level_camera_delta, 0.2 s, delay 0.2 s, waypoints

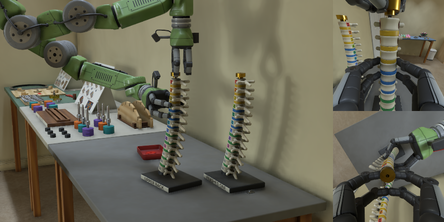R 45 171 1465, 0 100 0, -6 0 100, 22, tips 19 -20 131, 18 18 131, -18 7 127, -18 -6 127. L 20 272 1471, 53 17 -83, -84 0 -54, 29, tips 18 22 146, 18 -23 146, -18 -23 146, -18 23 146. Base. Camera 520, 0 19 98, 100 1 0

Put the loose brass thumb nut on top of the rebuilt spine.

R493500485500606500486t500508496i499486493m500499499r500502499 L500500500500500500485t501485494i501523491m501522492r501479492 B500499500
